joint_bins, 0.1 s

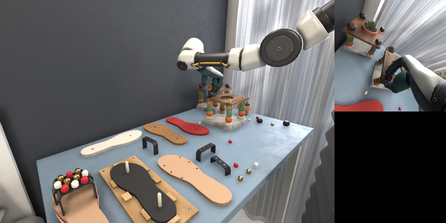R joints 45 2 44 -33 -108 114, 526 -353 147, -2 -1 -100, -52 -85 2, 19, tips 16 26 124, 24 59 126, 7 61 125, -10 43 56, -22 42 51. Torso joints 439. Base. Camera 234 409 346, 55 -77 -33, -82 -57 -4

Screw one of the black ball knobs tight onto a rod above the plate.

115 127 151 122 136 98 50 128 125 128 128 130 128 128 130 128 128 128 128 128 128 128 128 128 128 128
